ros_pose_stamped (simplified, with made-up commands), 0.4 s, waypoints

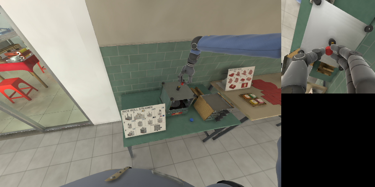R 891 -339 395, -1 1 -100, 80 60 0, 14, tips 0 -19 176, 15 16 178, -15 18 178. Base. Camera 140 1 975, 69 7 -72, 10 -100 0
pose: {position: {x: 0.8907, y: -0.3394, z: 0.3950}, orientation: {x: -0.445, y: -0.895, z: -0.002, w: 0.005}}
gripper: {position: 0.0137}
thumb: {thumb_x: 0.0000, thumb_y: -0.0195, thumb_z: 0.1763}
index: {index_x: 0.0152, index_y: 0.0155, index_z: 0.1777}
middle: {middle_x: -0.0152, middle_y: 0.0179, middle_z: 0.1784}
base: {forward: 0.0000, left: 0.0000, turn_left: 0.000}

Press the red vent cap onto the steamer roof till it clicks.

pose: {position: {x: 0.9123, y: -0.3234, z: 0.3913}, orientation: {x: -0.445, y: -0.895, z: -0.003, w: 0.002}}
gripper: {position: 0.0005}
thumb: {thumb_x: 0.0000, thumb_y: -0.0071, thumb_z: 0.1721}
index: {index_x: 0.0152, index_y: 0.0074, index_z: 0.1746}
middle: {middle_x: -0.0152, middle_y: 0.0059, middle_z: 0.1744}
base: {forward: 0.0001, left: 0.0001, turn_left: 0.000}
